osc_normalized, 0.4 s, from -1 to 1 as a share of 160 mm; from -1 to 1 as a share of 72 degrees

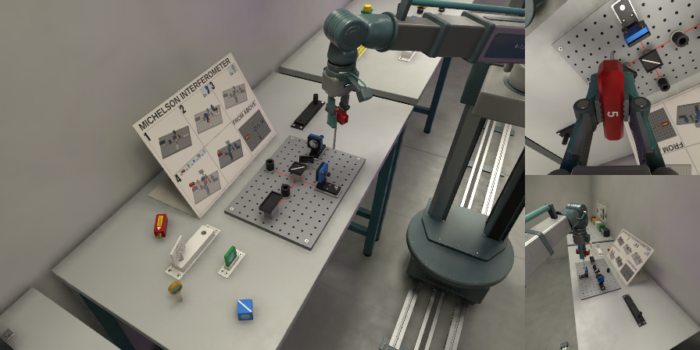R 546 -415 224, 0 0 -100, 86 -52 0, 15. Base. Camera 1318 -129 800, -61 -41 -68, -51 86 -6

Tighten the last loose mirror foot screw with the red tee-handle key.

[0.144, 0.107, -0.049, 0.002, 0.000, 0.533, 1.00, 0.000, 0.000, 0.000]
